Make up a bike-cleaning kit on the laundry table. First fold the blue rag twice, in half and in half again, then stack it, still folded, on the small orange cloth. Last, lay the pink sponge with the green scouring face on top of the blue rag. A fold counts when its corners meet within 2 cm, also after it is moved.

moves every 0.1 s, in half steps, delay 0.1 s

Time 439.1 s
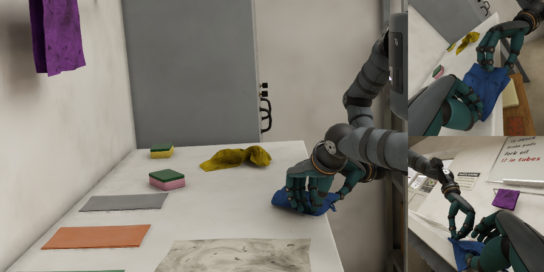C511 R565596544439547436458413476030t515524624i521569625m504569625r487570622l472572609e607560637 L551597524493598520530521407000t515458623i521448625m504447625r488451621l473449609e595551436

R497508503 Lt500503501
R495506503
R491502505 Lt501504501
R491500505502498501500
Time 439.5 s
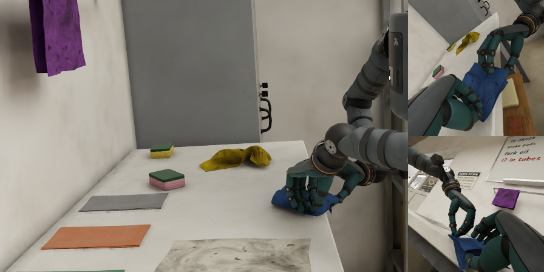C511 R564597545439547436457413477030t515524624i521569625m504569625r487570622l472572609e606560637 L551597524493598520530521407000t514458623i520447625m504447625r488451621l473449609e595551436

R496494505
R500486503500500500500 Li501500500
R502482501
R501482498
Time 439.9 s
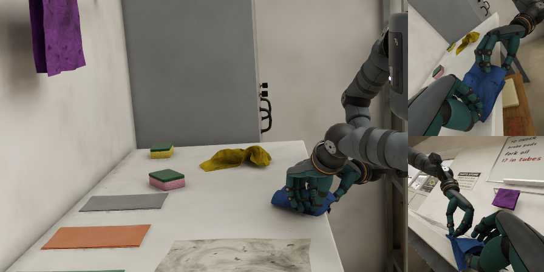C511 R562596546439547436458413476030t515524624i521569625m504569625r487570622l472572609e606559638 L551597524493598520530521407000t515458623i521447625m504447625r488451621l473449609e595551436

R501484498
R502486501
R502490501
hold
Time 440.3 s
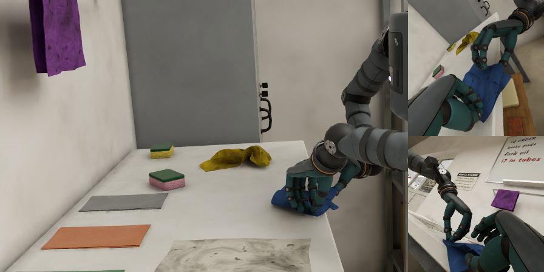C511 R562592546439547436458413476030t515524624i521569625m504569625r487570622l472572609e607557639 L551597524493598520530521407000t515458623i521447625m504447625r488451621l473449609e595551436

hold
Ri500501500r500499500l500499500
R503500500502498504500t500504500i500496500m500496500r500495500l500495500
R503502500503496505500
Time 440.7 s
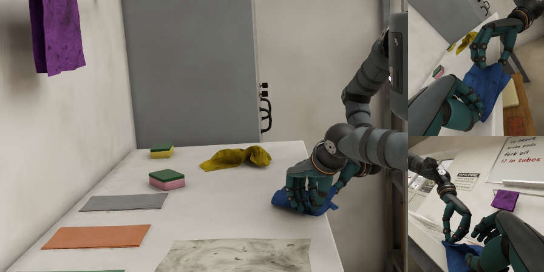C511 R562592546439547436459412475029t515525624i521569625m504569625r487568622l472571609e607557639 L551597524493598520530521407000t515458623i521447625m504447625r488451621l473449609e595551436

R503504503m500496500r500495500l501495500
R503506503t500503500i500496500m500496500r500495500l501495500
R506506502t500503500i500496500m500496500r500495500l500495500
R506506502t500503500i500496500m500496500r500495500l500495500
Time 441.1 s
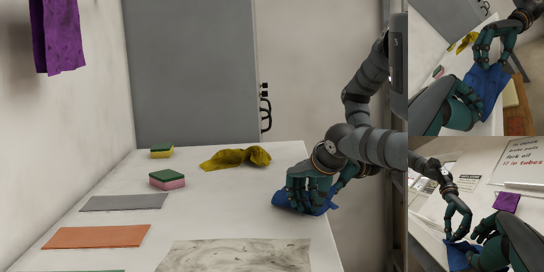C511 R563593546439547436460412474019t515529624i521563625m504563625r487562622l473564609e607557639 L551597524493598520530521407000t515458623i521447625m504447625r488451621l473449609e595551436

R504506501t500503500i500496500m500496500r500494500l500495500
R504506501t500503500i500496500m500496500r500494500l500495500
R504504501t500503500i500496500m500496500r500494500l500495500
R503504503t500504500i500496500m500496500r500494500l500495500
